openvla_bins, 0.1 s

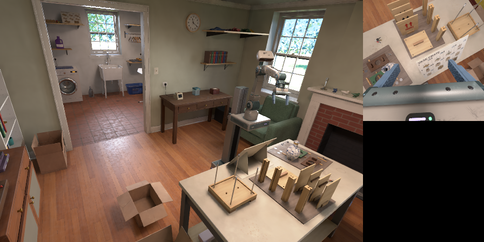R 821 -148 1598, -6 99 -11, -98 -7 -17, 110. Base. Camera 1062, 5 -91 -42

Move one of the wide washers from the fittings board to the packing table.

128 133 124 125 132 127 255 128 128 128
